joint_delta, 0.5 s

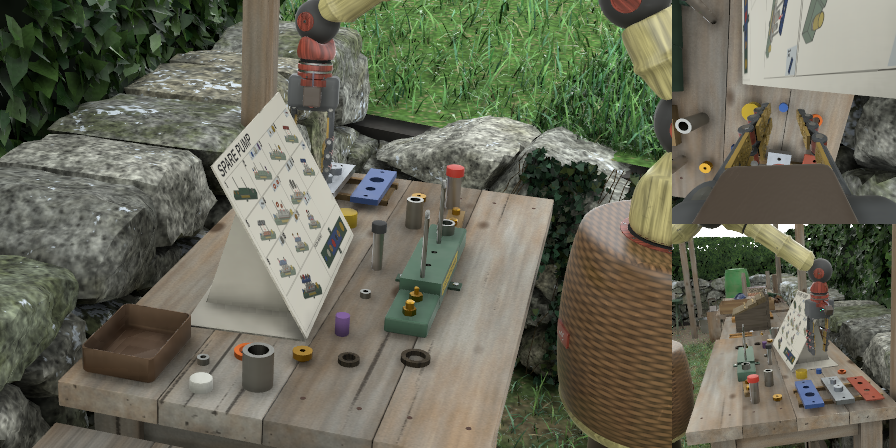R joints 33 33 22 71 10 57 -121, 618 -337 104, 2 15 -99, 99 -14 0, 41. Torso joints 228. Base. Camera 751 1636 804, -9 -92 -38, -100 8 5

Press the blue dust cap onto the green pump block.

R500512509498502481496500 B500500500
